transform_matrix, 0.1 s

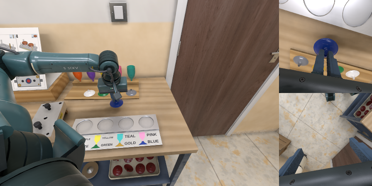R 378 -247 332, 0 0 -100, 0 100 0, 110. L 392 383 84, 19 18 -97, -67 74 1, 8. Base. Head 35 38. Camera 100 49 451, 65 45 -61, 57 -82 0
right matrix: -1.000 0.001 0.000 0.378 0.001 1.000 0.000 -0.247 0.000 0.000 -1.000 0.332; gripper: 0.110
left matrix: -0.716 -0.673 0.187 0.392 -0.647 0.740 0.183 0.383 -0.261 0.010 -0.965 0.084; gripper: 0.008
base: 0.000 0.000 0.000
head: 0.603 0.662

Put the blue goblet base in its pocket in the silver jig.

right matrix: -1.000 0.000 0.000 0.378 0.000 1.000 0.000 -0.247 0.000 0.000 -1.000 0.333
left matrix: -0.733 -0.653 0.191 0.401 -0.630 0.758 0.170 0.329 -0.256 0.004 -0.967 0.083
